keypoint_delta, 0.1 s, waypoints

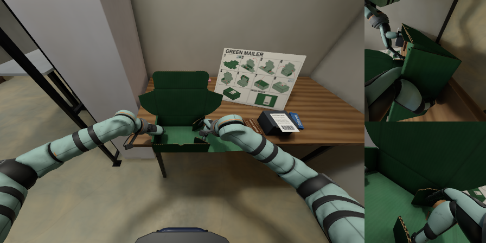R 88 454 347, -31 95 4, 1 -4 100, 81, tips 11 -9 103, 17 88 104, 4 89 105. L -118 481 357, -7 90 42, -99 -2 -12, 6, tips 11 -26 103, 18 -43 106, 3 -45 104. Base. Head 0 34. Camera 1278, 0 73 68, 100 0 0

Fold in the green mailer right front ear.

R477502493495508535503482532t505499500i501501500m500499500 L500509502502499500491499499t502493498i499509496m500501499 B500500500 E502500
